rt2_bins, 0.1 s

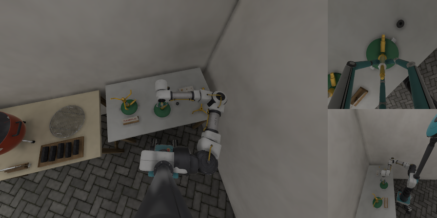R 468 42 126, 0 0 -100, -91 -41 0, 19, tips 0 -16 199, 14 8 199, -14 9 199. Base. Camera 78 -1 1029, 36 2 -93, 6 -100 0

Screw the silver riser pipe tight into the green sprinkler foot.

0 128 128 128 128 128 87 248 128 128 128 128 128 128 128 128 128 128 128 128
